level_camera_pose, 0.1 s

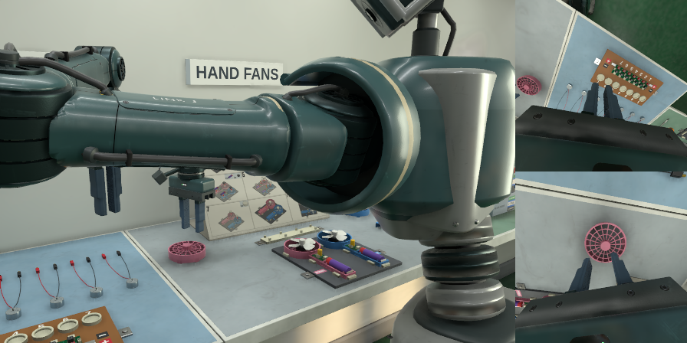R -157 335 929, 0 100 -1, -82 1 57, 36. L -233 185 598, -1 100 0, -66 0 -75, 12. Base. Camera 417, 0 21 98, 100 -1 0
R461584482500600499418501557036 L442546399499600500434500425012 B500500500

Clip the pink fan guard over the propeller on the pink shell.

R459585482500600499418500557036
